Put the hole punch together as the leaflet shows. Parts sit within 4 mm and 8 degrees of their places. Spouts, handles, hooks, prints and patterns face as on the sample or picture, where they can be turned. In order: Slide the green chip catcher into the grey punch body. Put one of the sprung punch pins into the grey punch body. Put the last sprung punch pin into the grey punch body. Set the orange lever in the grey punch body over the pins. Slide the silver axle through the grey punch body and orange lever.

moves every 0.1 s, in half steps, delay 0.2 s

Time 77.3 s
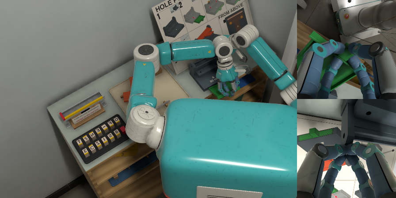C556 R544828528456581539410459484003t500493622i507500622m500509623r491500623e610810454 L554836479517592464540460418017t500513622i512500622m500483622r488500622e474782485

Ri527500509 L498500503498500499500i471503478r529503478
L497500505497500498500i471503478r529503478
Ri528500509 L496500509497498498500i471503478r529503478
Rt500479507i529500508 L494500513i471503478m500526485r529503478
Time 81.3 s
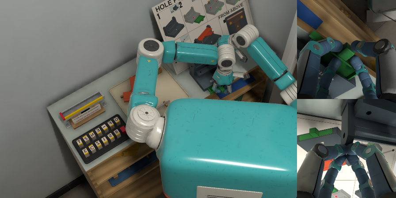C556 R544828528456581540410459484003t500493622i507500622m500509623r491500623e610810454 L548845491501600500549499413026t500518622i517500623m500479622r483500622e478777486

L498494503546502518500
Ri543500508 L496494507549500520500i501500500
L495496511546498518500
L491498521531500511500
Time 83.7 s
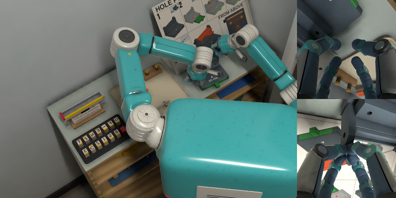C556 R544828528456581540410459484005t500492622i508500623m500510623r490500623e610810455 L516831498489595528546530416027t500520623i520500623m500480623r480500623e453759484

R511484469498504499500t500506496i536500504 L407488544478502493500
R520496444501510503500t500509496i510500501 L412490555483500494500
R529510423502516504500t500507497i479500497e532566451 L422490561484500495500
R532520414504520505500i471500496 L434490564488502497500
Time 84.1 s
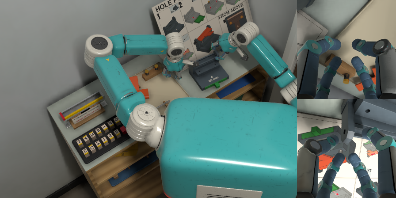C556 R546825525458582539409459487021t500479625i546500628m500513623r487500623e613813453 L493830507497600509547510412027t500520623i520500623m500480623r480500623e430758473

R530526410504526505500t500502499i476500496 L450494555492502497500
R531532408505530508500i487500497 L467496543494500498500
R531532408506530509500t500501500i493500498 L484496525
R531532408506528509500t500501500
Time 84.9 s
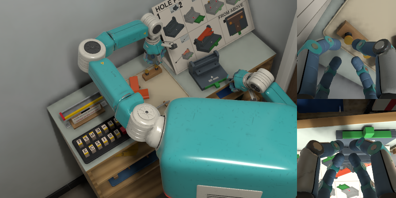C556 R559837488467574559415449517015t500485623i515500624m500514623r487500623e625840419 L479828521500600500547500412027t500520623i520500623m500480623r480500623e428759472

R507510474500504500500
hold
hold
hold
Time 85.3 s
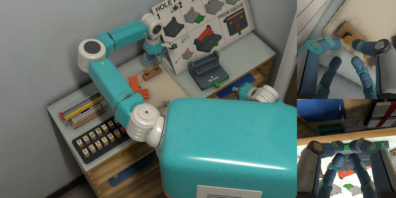C556 R563840480469573561417448521014t500486623i514500624m500514623r487500623e627842412 L479828521500600500547500412027t500520623i520500623m500480623r480500623e428759472

hold
hold
R501498498 L501496496
L499496494
hold
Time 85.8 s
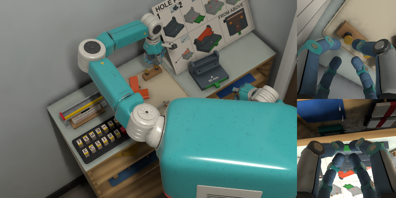C556 R563840480469573561417448521014t500486623i514500624m500514623r487500623e627842412 L479828521500600500547500412027t500520623i520500623m500480623r480500623e428759472

hold
hold
L502514497500502500500e503500502
L504532498
L504538498500502500500
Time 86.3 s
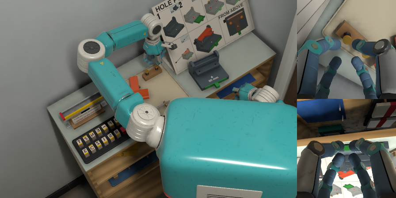C556 R563840480469573561417448521014t500486623i514500624m500514623r487500623e627842412 L479828521500600500547500412027t500520623i520500623m500480623r480500623e428759472

L502536497500502500500
L501522498
hold
hold
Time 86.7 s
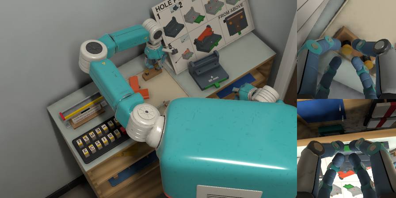C556 R563840480469573561417448521014t500486623i514500624m500514623r487500623e627842412 L479836520500600500546500411027t500520623i520500623m500480623r480500623e429761473

L499496497t500496500i496500500m500504500r504500500
Lt500495500i495500500m500505500
Lt500495500i495500500m500505500r505500500
Lt500495500i495500500m500505500r505500500
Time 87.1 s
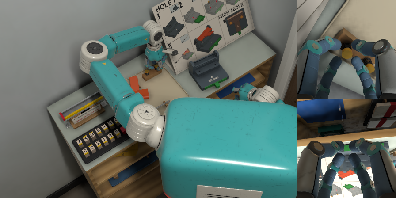C556 R563840480469573561417448521014t500486623i514500624m500514623r487500623e627842412 L479837520500600500545500411022t500517623i518500623m500482623r482500623e429762473

Lt500495500i495500500m500505500r505500500
Lt500495500i494500500m500505500r505500500
Lt500499500i494500500m500501500r501500500
Lt500496498i494500497m500507497r506500497
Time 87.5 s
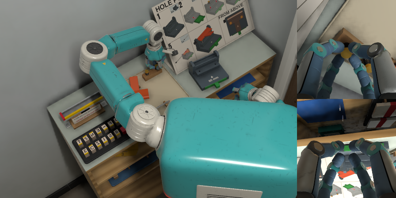C556 R563840480469573561417448521014t500486623i514500624m500514623r487500623e627842412 L479837520500600500545500411013t500512624i513500624m500486624r486500624e429762473

Lt500491494i487500492m500514492r513500492
Lt500486491i481500487m500520487r520500487
Li481500487m500520487r520500488
Li481500488m500519488r519500489
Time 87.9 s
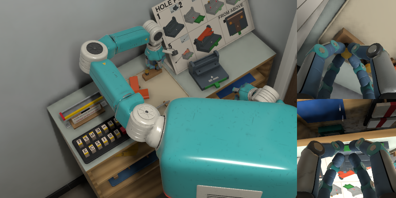C556 R563840480469573561417448521014t500486623i514500624m500514623r487500623e627842412 L479837520500600500545500411011t500511623i512500623m500487623r487500623e429762473

Lt500487493m500519489
hold
hold
L500482500
L502468497
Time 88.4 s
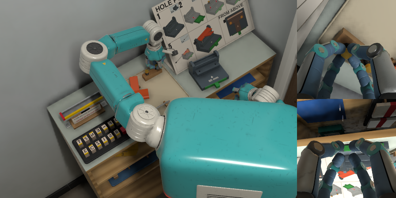C556 R563840480469573561417448521014t500486623i514500624m500514623r487500623e627842412 L479837520500600500545500411010t500511623i511500623m500488623r488500623e429762473

L520462487502500501500
L542464475503500502500
L566472462505500503500
L581478453508500503500
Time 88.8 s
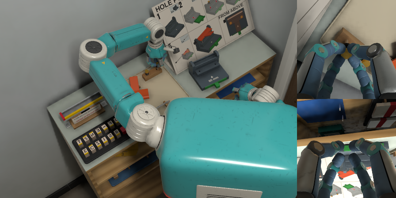C556 R563840480469573561417448521014t500486623i514500624m500514623r487500623e627842412 L482831519499600501545501411010t500511623i511500623m500488623r488500623e429760473

L590484446508500503500
L592486447509500504500
L593488453511500505500e567488529
L596488460511500505500e583484530
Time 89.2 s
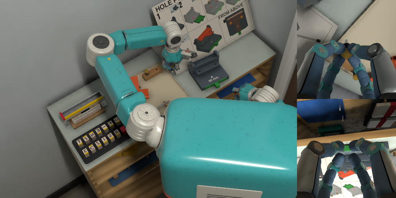C556 R563840480469573561417448521014t500486623i514500624m500514623r487500623e627842412 L500827509497600506545507411010t500511623i511500623m500488623r488500623e436757477

L600488475511500505500e593494530
L601488495513500506500e601496525
L598488518511500505500
L591490536508500505500
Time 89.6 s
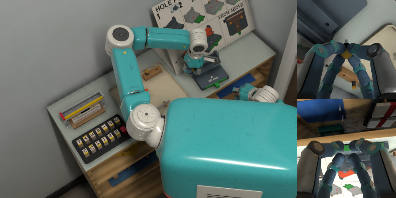C556 R563840480469573561417448521014t500486623i514500624m500514623r487500623e627842412 L521825503493599515545516412010t500511623i511500623m500488623r488500623e453755483

L577490550508500503500
L563492558508500503500
L545492548
L527494532504502501500
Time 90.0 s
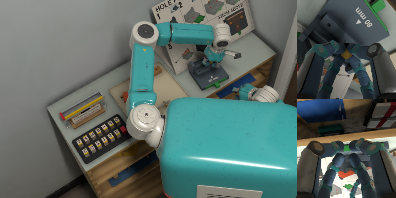C556 R563840480469573561417448521014t500486623i514500624m500514623r487500623e627842412 L539823512489597521544524414010t500511623i511500623m500488623r488500623e474755486

L511496517
hold
hold
hold
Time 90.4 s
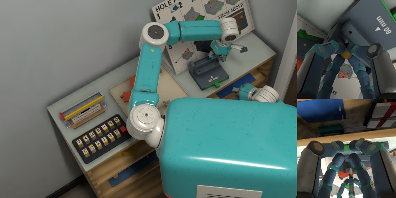C556 R563840480469573561417448521014t500486623i514500624m500514623r487500623e627842412 L544823518488597523543526414010t500511623i511500623m500488623r488500623e483757485

L501506498
L501516498498500499500
L502520497
L501518496498500499500
L499512497
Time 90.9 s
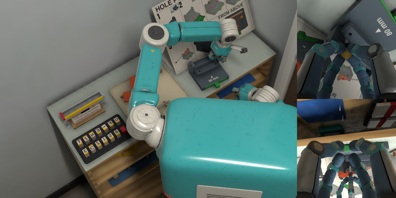C556 R563840480469573561417448521014t500486623i514500624m500514623r487500623e627842412 L544826518489597522544525414010t500511623i511500623m500488623r488500623e483759486

L501506498
L502502497
L502500494
L502500494
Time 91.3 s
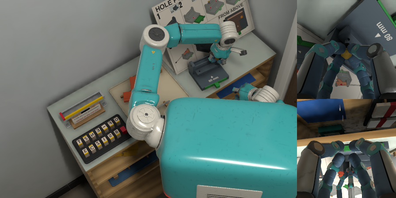C556 R563840480469573561417448521014t500486623i514500624m500514623r487500623e627842412 L544828518489597522544524413010t500511623i511500623m500488623r488500623e483760486

L501500496498500499500m499519489
L498498503487500494500m499519489
L493496510474500488500m499519489
L491496513469500485500m499519489
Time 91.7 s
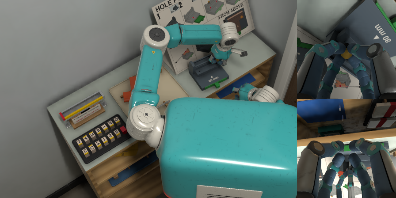C556 R563840480469573561417448521014t500486623i514500624m500514623r487500623e627842412 L545829517490597521544524413010t500511623i511500623m500488623r488500623e483760486

L493496514471500486500m499519489
L495498511482500491500m499519489
L498504503m498519489
L499508497502500501500m498519489
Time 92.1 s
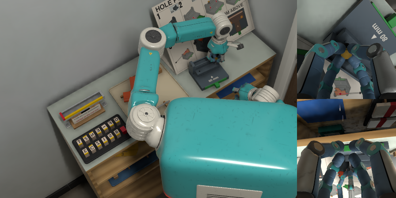C556 R563840480469573561417448521014t500486623i514500624m500514623r487500623e627842412 L544829520499600502545502411010t500511623i511500623m500488623r488500623e481764486

L501510496508500503500m498519489
L502510494511500505500m498519489
L502508494511500505500m498519489
L502504497507500504500m498519489
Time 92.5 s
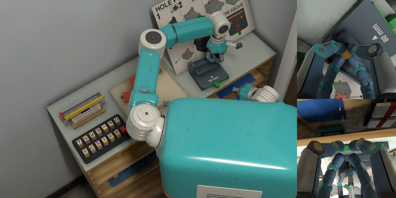C556 R563840480469573561417448521014t500486623i514500624m500514623r487500623e627842412 L543831520500600501545501411010t500511623i511500623m500488623r488500623e480766486

L501502498503500502500m498518489
Lm498518489
Lm498518489r518501489
Lt500490495i486500492m499514493r514500493
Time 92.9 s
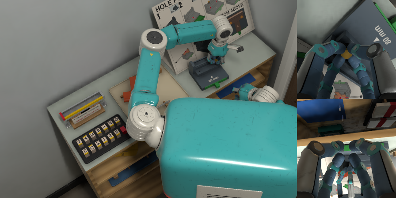C556 R563840480469573561417448521014t500486623i514500624m500514623r487500623e627842412 L544832519497600506545507411010t500511623i511500623m500488623r488500623e481765486

Lt500497499i495500498m499505498r505500498
Lt500501500i501500500m500499500r499500500
Lt500502500i502500500m500498500r498500500
Lt500503500i503500500m500497500r497500500
hold
Lm500496501
Lr501500500
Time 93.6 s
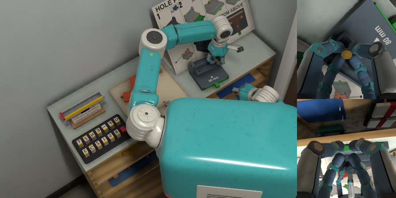C556 R563840480469573561417448521014t500486623i514500624m500514623r487500623e627842412 L544832519497600506545507411014t500514623i514500623m500487622r485500623e481765486

L498496499t500503500i504500500m500492502r498500500
L497484501t500505500i505500500m500489502r496500500
L493468500m500488502
L469454496m500494501
L442452493498500499500m500501500
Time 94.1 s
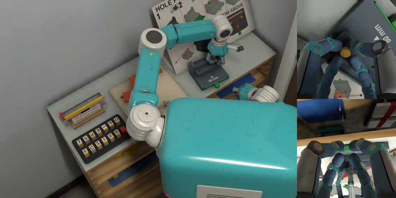C556 R563840480469573561417448521014t500486623i514500624m500514623r487500623e627842412 L543830519497600506545507411025t500518623i518500623m500481623r482500623e481765486

L418462494
L405476493497500501500
L398488491496498499500
L397496490
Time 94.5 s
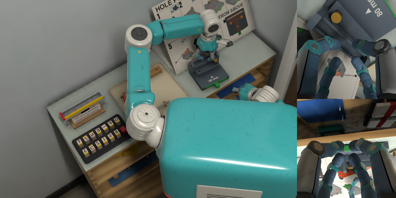C556 R563840480469573561417448521014t500486623i514500624m500514623r487500623e627842412 L530822519497600506545506411028t500520623i520500623m500479623r480500623e469759486

L396500492497500498500
L396500492497500498500
L396500492496498499500
L398502491496498499500
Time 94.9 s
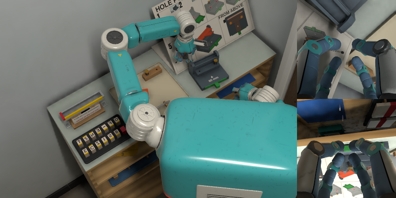C556 R563840480469573561417448521014t500486623i514500624m500514623r487500623e627842412 L507822517499600504545504411027t500520623i520500623m500480623r480500623e448758482

L398502491
L398506491498498499500e431490452
Re493504496 L405510493
L416514493497500501500
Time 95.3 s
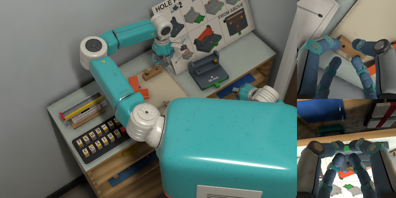C556 R563840480469573561417448521014t500486623i514500624m500514623r487500623e627842412 L485823515500600501546501411027t500520623i520500623m500480623r480500623e430757473

L438518496
L463520498
L484512499
hold
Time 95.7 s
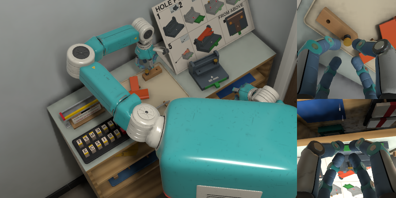C556 R563840480469573561417448521014t500486623i514500624m500514623r487500623e627843412 L470827514500600500547500412027t500520623i520500623m500480623r480500623e420756465

hold
hold
L503514499500502500500
L504532498
L502540497500502500500
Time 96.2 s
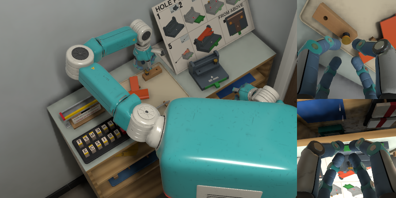C556 R563840480469573561417448521014t500486623i514500624m500514623r487500623e627843412 L468828514500600500547500412027t500520623i520500623m500480623r480500623e419757464

L501536498501502498500
L501520498
L500504500
hold
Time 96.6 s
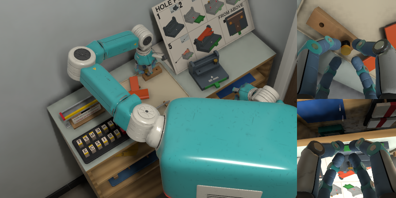C556 R563840480469573561417448521014t500486623i514500624m500514623r487500623e627843412 L469836514500600500545500411027t500520623i520500623m500480623r480500623e420761466

L501498498t500495500i495500500m500504500r504500500
Lt500494500m500505500r505500500
Lt500494500i494500500m500505500r505500500
Lt500494500i494500500m500505500r505500500
Lt500494500i494500500m500505500r505500500
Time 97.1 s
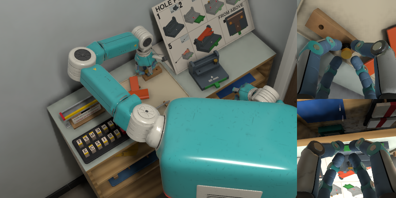C556 R563840480469573561417448521014t500486623i514500624m500514623r487500623e627843412 L469837514500600500545500411021t500516624i517500624m500482623r483500623e420761466

Lt500494500i494500500m500505500r505500500
Lt500497498i496500498m500504498r504500498
Lt500492495i488500493m500512494r511500494
Lt500488492i482500488m500519489r518500489
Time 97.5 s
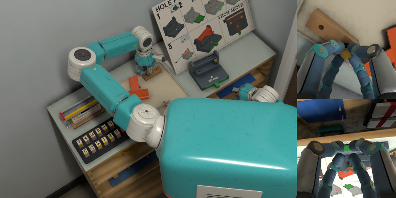C556 R563840480469573561417448521014t500486623i514500624m500514623r487500623e627843412 L469837514500600500545500411013t500511624i513500624m500485624r486500624e420761466

Lt500486492i480500487m500520488r520500488
Lm500520487
hold
Li482500489m500520488
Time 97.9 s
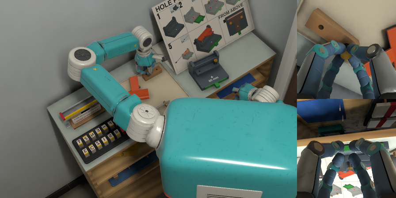C556 R563840480469573561417448521014t500486623i514500624m500514623r487500623e627843412 L469837514500600500545500411010t500510623i511500623m500486623r488500623e420761466

hold
hold
L498482499
L502468497
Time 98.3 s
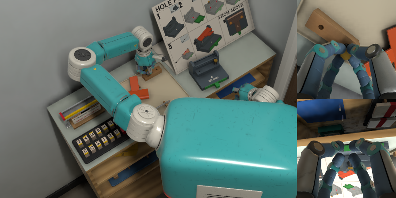C556 R563840480469573561417448521014t500486623i514500624m500514623r487500623e627843412 L469837514500600500545500411010t500510623i511500623m500486623r488500623e420761466

L519462489502500501500
L541462481503500502500
L566470472505500503500
L584478462509500504500
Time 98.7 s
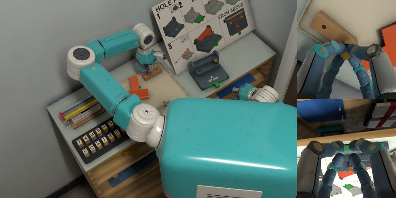C556 R563840480469573561417448521014t500486623i514500624m500514623r487500623e627843412 L472831512500600501545501411010t500510623i511500623m500486623r488500623e419759465

L592484457511500505500
L594484459513500506500
L598486463513500506500e571490544
L598488473513500506500
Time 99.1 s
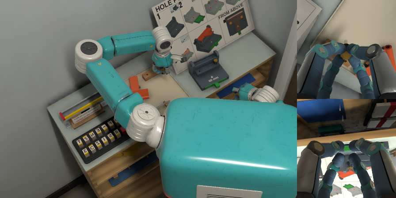C556 R563840480469573561417448521014t500486623i514500624m500514623r487500623e627843412 L492827504495599509545510411010t500510623i511500623m500486623r488500623e429757473

L599488491513500506500
L598488507513500506500
L591488521511500505500t500488493i482499490m499520489r520499488
L579490530508500503500i482499490m499520489r520499488
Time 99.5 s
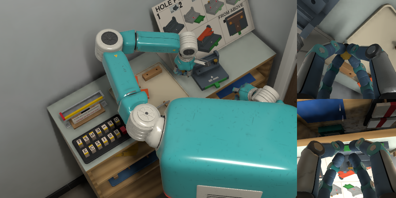C556 R563840480469573561417448521014t500486623i514500624m500514623r487500623e627843412 L513824502491598519544521413010t500510623i511500623m500486623r488500623e449756482

L555490529506500502500i482499489m499520488r520499487
L535494523i482499489m499520488r519499488
L517496514i482499489m499520488r519499488
L505496503i482499489m499520488r519499489
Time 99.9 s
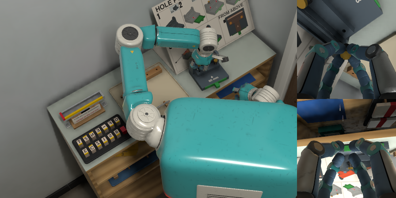C556 R563840480469573561417448521014t500486623i514500624m500514623r487500623e627843412 L526823508489597523544525414010t500510623i511500623m500486623r488500623e462757485

Li482499489m499520488r519499489
Li482498489m499520488r519499489
Li482498489m499520488r519498489
L498508499i482498489m499520488r519498489
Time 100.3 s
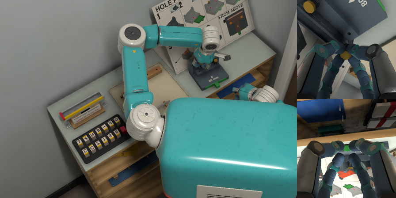C556 R563840480469573561417448521014t500486623i514500624m500514623r487500623e627843412 L527823509489597523544525414010t500510623i511500623m500486623r488500623e463757485

L498516499i482498489m499521488r519498489
L498520499498500499500i482498489m499521488r519498489
L498520499i482498489m499520488r519498488
L498514499497500501500i482498489m499520488r519498488
